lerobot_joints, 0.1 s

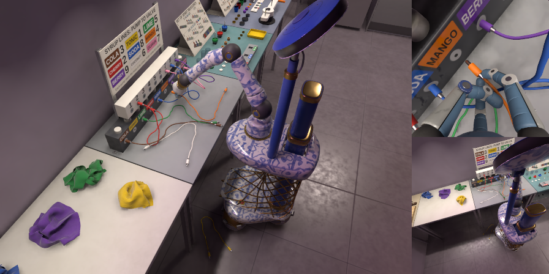R joints 18 32 22 106 -76 32 -125, 638 -98 920, 50 -36 -79, -87 -19 -46, 18, tips 0 28 101, 9 6 147, -11 6 146. Torso joints 497. Base. Camera -143 1226 2169, 27 -62 -74, -92 -39 -1
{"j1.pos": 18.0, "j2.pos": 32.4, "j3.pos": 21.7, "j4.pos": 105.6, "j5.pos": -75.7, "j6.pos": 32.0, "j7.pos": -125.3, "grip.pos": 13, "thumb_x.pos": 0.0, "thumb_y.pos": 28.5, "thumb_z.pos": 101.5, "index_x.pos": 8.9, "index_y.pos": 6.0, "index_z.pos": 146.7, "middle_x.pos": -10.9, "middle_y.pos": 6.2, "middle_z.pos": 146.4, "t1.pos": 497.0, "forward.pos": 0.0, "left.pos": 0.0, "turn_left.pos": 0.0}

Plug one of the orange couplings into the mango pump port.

{"j1.pos": 17.6, "j2.pos": 34.3, "j3.pos": 21.3, "j4.pos": 103.8, "j5.pos": -76.2, "j6.pos": 31.9, "j7.pos": -125.2, "grip.pos": 2, "thumb_x.pos": 0.0, "thumb_y.pos": 28.4, "thumb_z.pos": 101.7, "index_x.pos": 0.3, "index_y.pos": 4.8, "index_z.pos": 143.1, "middle_x.pos": -1.8, "middle_y.pos": 4.5, "middle_z.pos": 142.7, "t1.pos": 497.0, "forward.pos": 0.0, "left.pos": 0.0, "turn_left.pos": 0.0}
